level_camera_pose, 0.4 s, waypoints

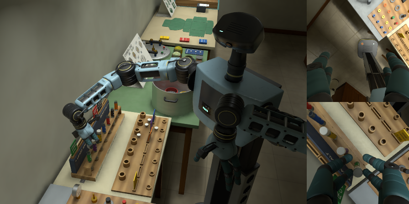R -274 979 1007, 23 95 19, 64 -1 -77, 20, tips 19 -18 131, 19 18 131, -19 18 131, -19 -18 132. L 201 664 577, 0 100 0, -59 0 81, 112, tips 19 66 131, 19 -66 131, -19 -66 131, -19 66 131. Base. Camera 1189, 1 59 81, 100 -2 0
R432745502523595519564499423020t500500500i500500500m500500500r500500500 L550666394500600500441500581112t500500500i500500500m500500500r500500500 B500500500

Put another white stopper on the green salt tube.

R429749501522596519564500423019i500499500m500497499r500503499
